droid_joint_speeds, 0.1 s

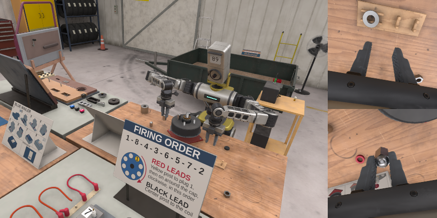R joints 115 46 -96 103 -70 98 -116, 420 -191 186, 0 0 -100, 10 99 0, 22. L joints 104 37 -89 94 -78 98 -123, 459 150 150, 0 -1 -100, 2 100 -1, 36. Torso joints 321. Base. Camera 1434 422 865, -75 -46 -47, -55 83 6

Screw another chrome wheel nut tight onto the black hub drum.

[0.17, -0.37, 0.14, 0.27, 0.25, -0.11, -0.81, 1.00, -0.01, 0.00, -0.01, 0.02, -0.01, -0.02, 0.01, 0.67, 0.010, 0.000, 0.000, 0.00]
